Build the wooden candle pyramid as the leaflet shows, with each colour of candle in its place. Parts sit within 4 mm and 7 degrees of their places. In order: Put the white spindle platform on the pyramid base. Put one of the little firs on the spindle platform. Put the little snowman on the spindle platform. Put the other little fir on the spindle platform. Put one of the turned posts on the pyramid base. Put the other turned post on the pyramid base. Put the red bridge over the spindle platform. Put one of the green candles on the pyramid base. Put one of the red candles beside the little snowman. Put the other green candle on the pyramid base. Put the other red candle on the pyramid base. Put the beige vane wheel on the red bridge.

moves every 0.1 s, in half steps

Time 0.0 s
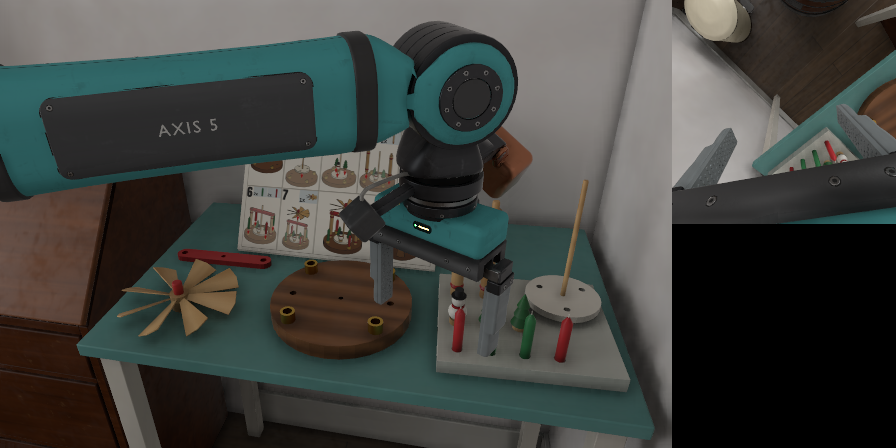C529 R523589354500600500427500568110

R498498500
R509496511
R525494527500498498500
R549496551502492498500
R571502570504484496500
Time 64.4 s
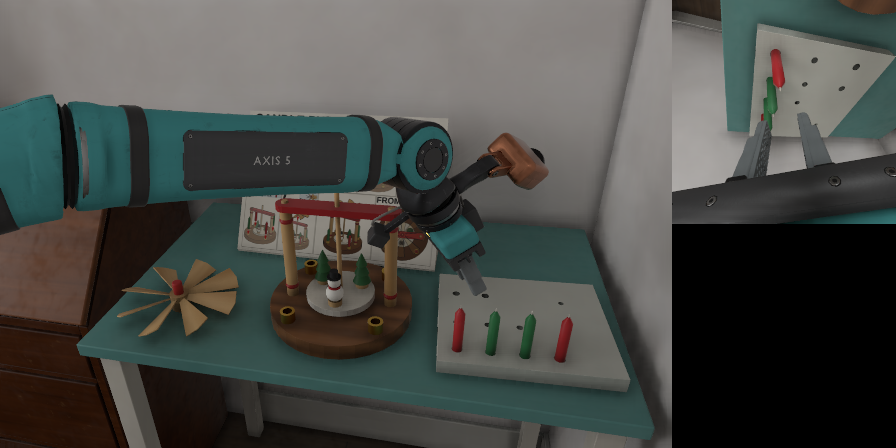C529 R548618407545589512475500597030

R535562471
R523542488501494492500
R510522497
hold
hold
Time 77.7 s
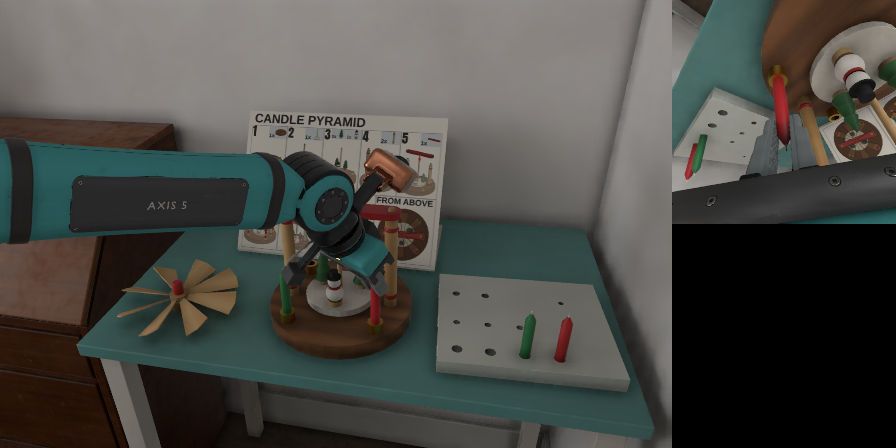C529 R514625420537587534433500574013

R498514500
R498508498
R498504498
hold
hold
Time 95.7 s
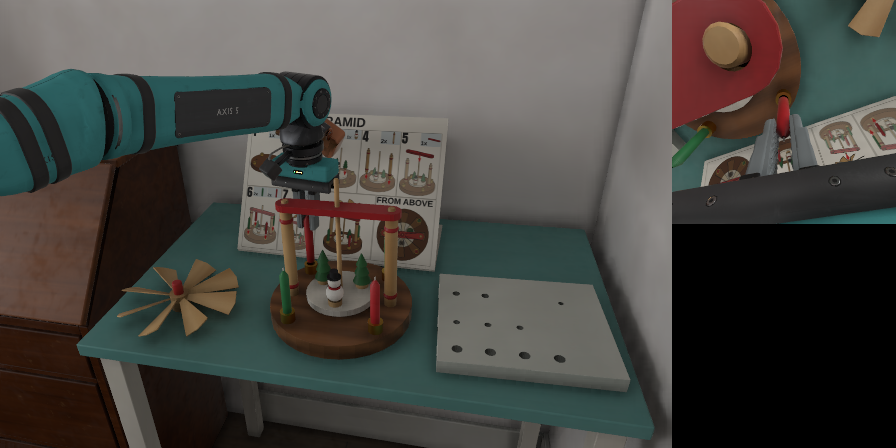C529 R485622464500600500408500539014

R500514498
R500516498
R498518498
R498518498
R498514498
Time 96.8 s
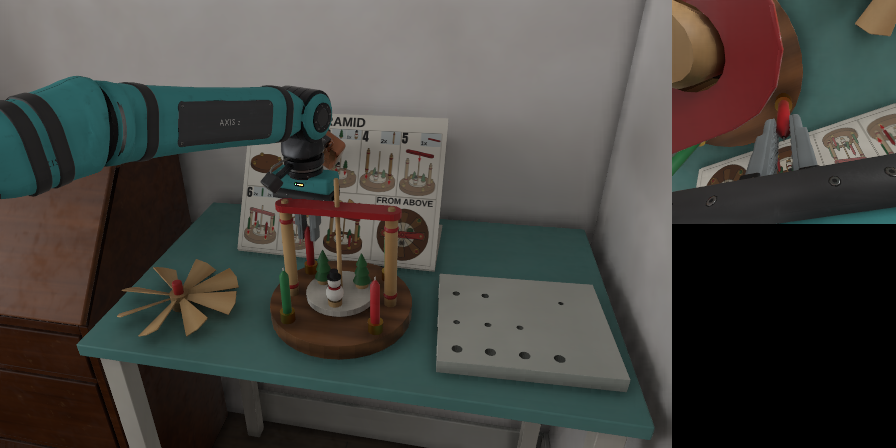C529 R485627464500600500408500539014

hold
hold
hold
R500484498
R498462496
R489442489
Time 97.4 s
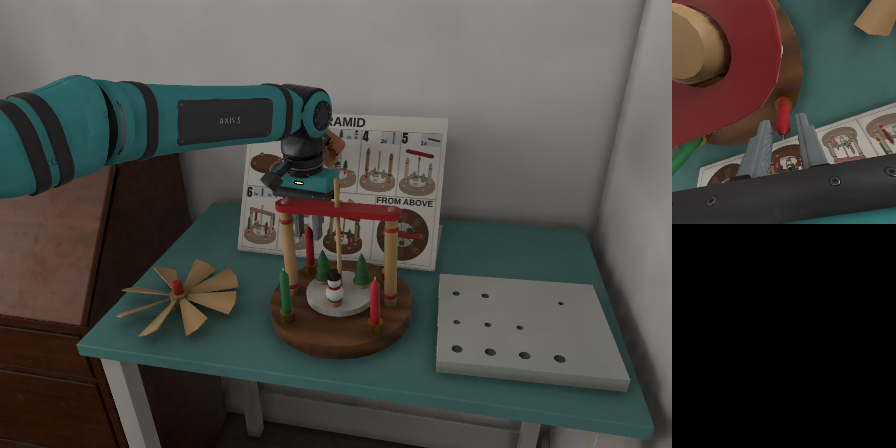C529 R485625463500600500408500539026

R472434479
R442444480
R408462491
R386486496498500500510
R374508493
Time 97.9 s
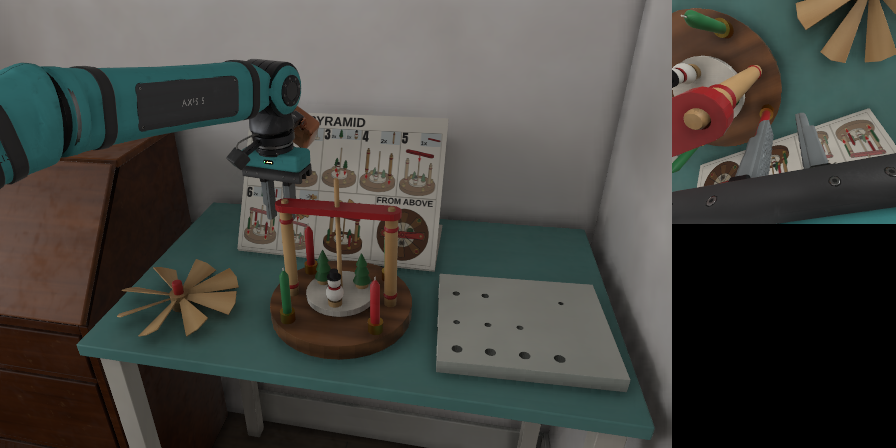C529 R471615461500600500408500539035

R373524479
R377536467
R382544458
R384548454
R388550454502502500500
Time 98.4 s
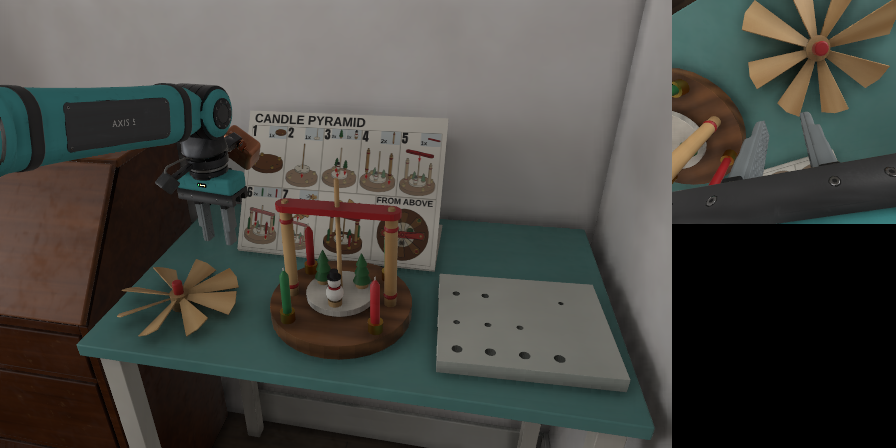C529 R443624455500600499408501539036

R392550457
R411550463
R440546474
R467536485
hold
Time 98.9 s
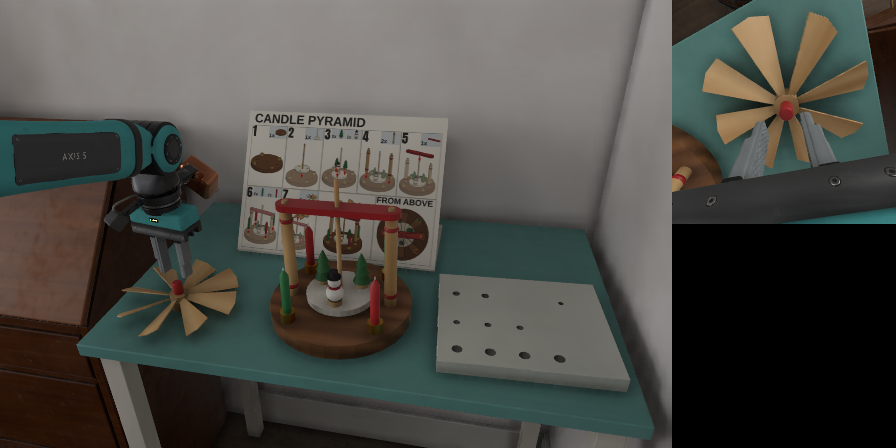C529 R426635448501600500408501540036

hold
hold
hold
R500508498
R500520498
R500530498
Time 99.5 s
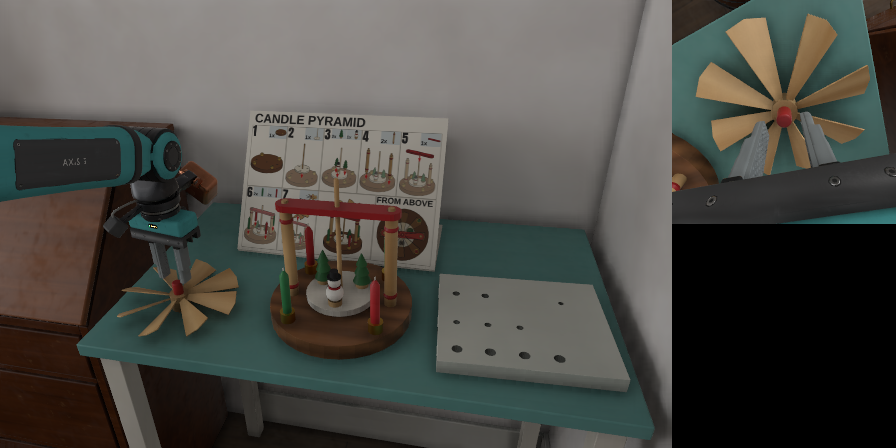C529 R426637447500600500408500540036

R500530498
R500524498
R498518498502502500500
R498510498
R498504498
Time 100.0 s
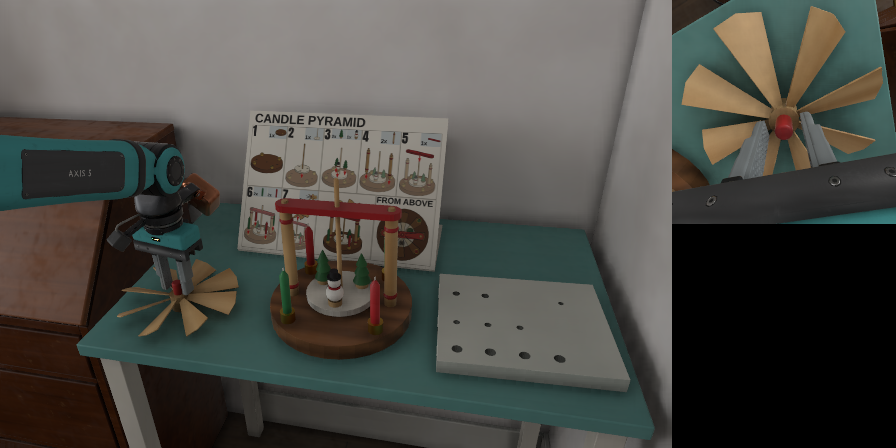C529 R425643447500600500409500541036

R500500498500500500500
hold
R500498498500500500464
hold
hold
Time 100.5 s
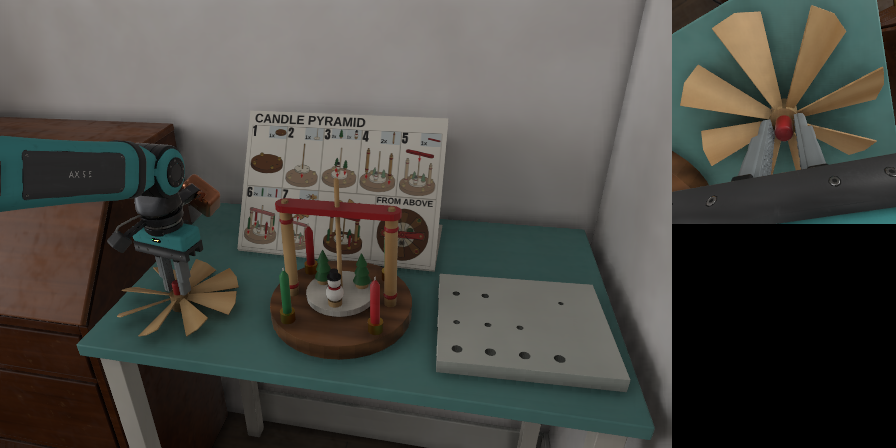C529 R426643447500600500409500541017

hold
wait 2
R500484498
R500462498
R506430499
R514400499
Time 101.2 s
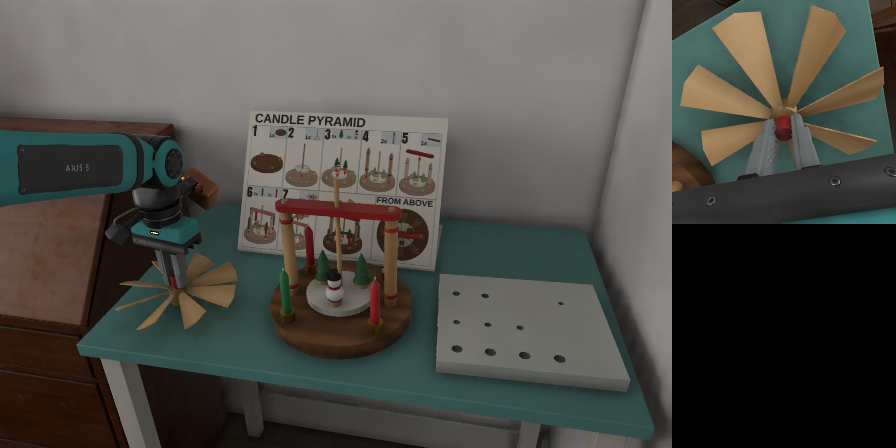C529 R426638447500600500409500541016

R522382500500498500500
R528374499
R534374500502498500500
R540376498
R544378499502498498500
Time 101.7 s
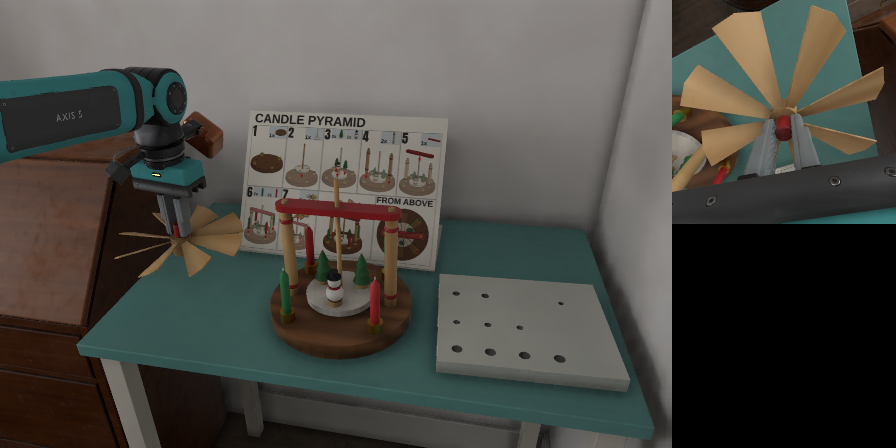C529 R432611448500600501408499540016

R551382497
R563388496
R575398494
R591412491
R602426488
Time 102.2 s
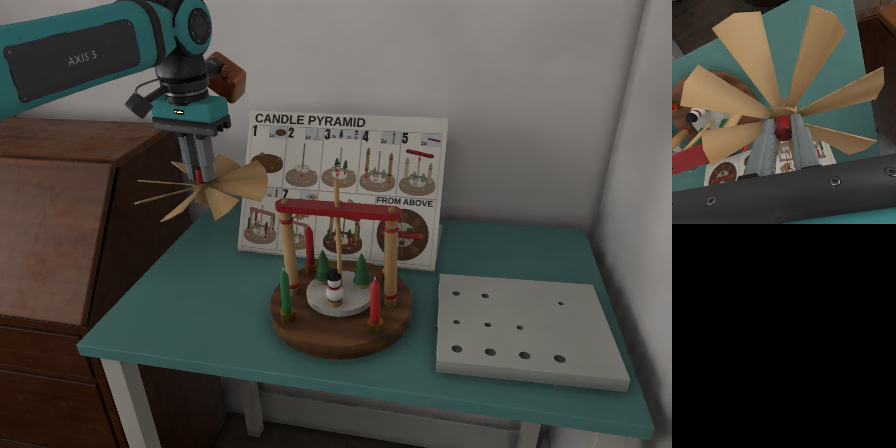C529 R447587447500600502408500539016

R612438487
R616446486498500500500
R618450486
R620454488
R622458488
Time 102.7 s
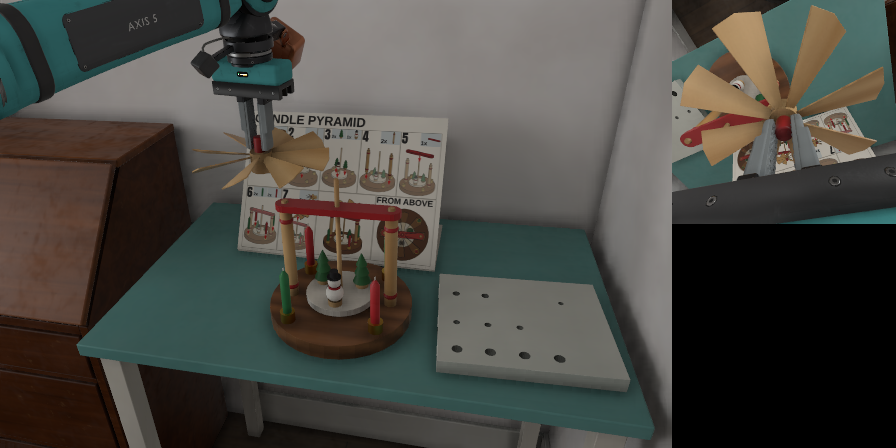C529 R473575445500600501408499539016

R624464491498498500500
R618466490
R606468491
R581480492498500498500
R549500495
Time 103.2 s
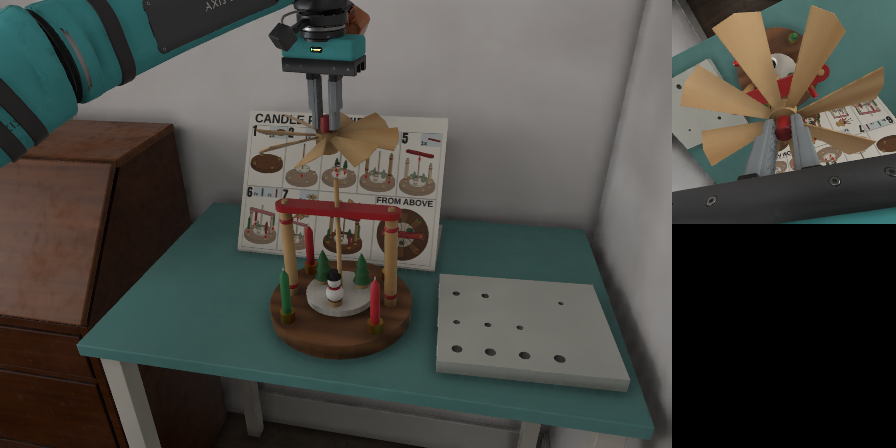C529 R498568443499600500408499538016

R522512498
hold
hold
hold
hold
R495506493
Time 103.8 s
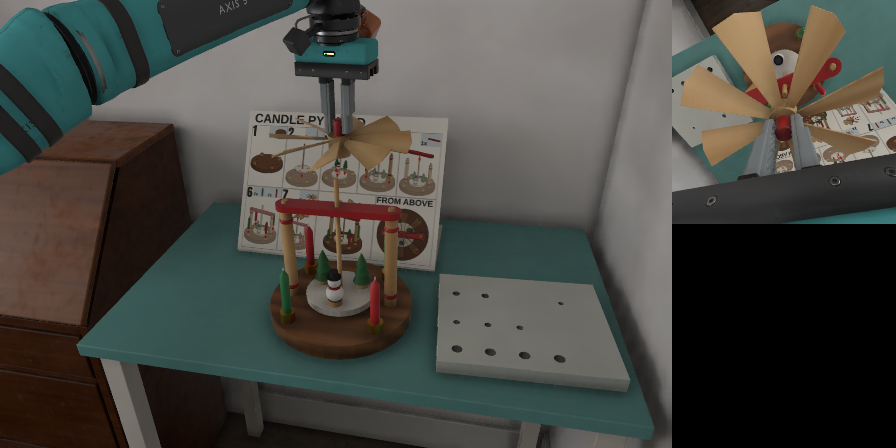C529 R501569443500600500408500538016

R491514489
R489526487
R491532489
R493534493
R495526493
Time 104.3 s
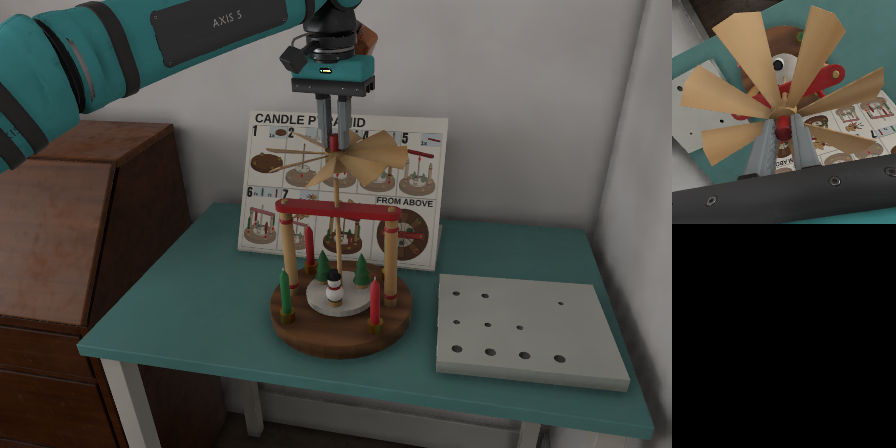C529 R499576441500600500408500538016

R496518496
R496514498
R498516500
R498518500
R498520498
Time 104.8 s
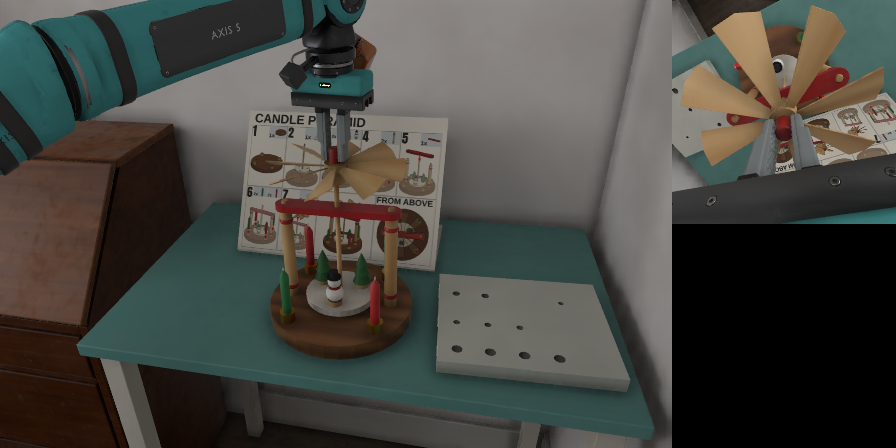C529 R499580441500600500408500538016

R498520498
R498516498
R500510498
hold
hold
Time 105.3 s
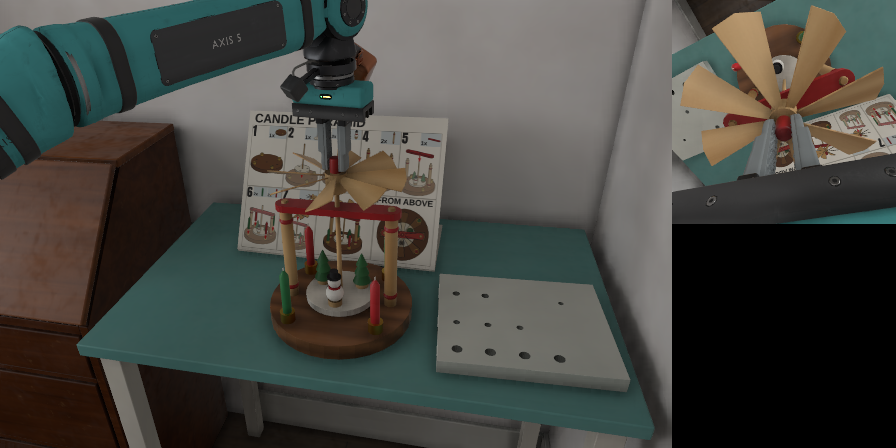C529 R499584441500600500408500538016

hold
R498500500500500500517
hold
hold
hold
R498492498500500500510
